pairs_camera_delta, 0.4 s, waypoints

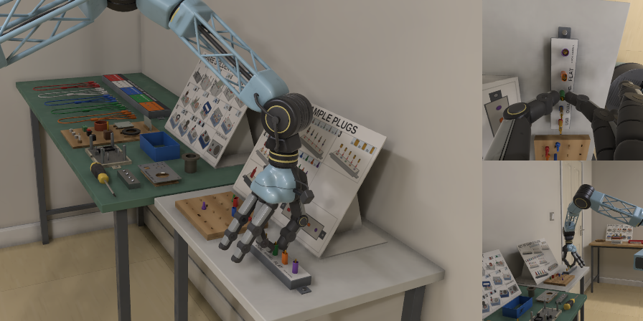R 74 173 1307, -6 95 32, -89 9 -45, 7, tips 0 -17 175, 30 107 171, 0 13 177, -30 106 172. Camera 676, 3 -93 -36

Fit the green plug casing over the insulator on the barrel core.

position x=+0 y=+1 z=+0 rotation rx=-0.1 ry=-0.1 rz=+0.3 grip=+4 thumb thumb_x=+0 thumb_y=-3 thumb_z=+0 index index_x=+0 index_y=+2 index_z=-1 middle middle_x=+0 middle_y=+3 middle_z=+0 ring ring_x=+0 ring_y=+0 ring_z=+1
